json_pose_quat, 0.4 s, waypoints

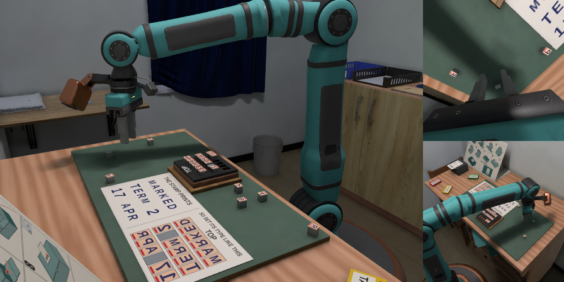R 510 -355 77, 0 1 -100, 92 40 0, 31. Camera 1077 360 404, -74 -57 -36, -61 79 0
{"arm": {"position": [0.510, -0.355, 0.077], "rotation": [0.002, -0.549, -0.836, -0.004], "gripper": 0.031}}

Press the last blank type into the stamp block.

{"arm": {"position": [0.533, -0.410, 0.059], "rotation": [0.001, -0.459, -0.889, 0.001]}}
